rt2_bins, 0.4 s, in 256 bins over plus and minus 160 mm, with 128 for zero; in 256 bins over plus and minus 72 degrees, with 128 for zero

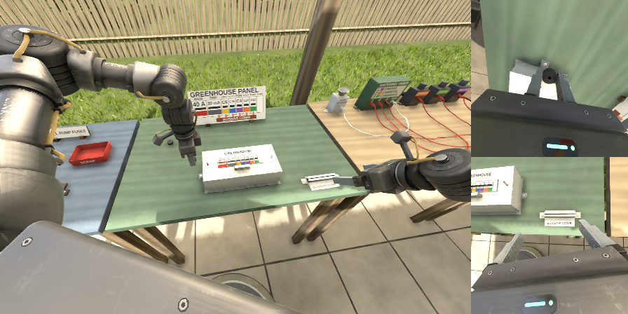R 509 -233 1035, 49 37 -79, 61 -79 0, 110. L 480 292 963, 0 0 -100, 87 50 0, 27. Base. Head 16 49. Camera 125 21 1453, 63 18 -75, 28 -96 0

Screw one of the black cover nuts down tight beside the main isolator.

0 128 128 128 128 128 128 0 143 95 133 128 128 186 215 128 128 128 128 128
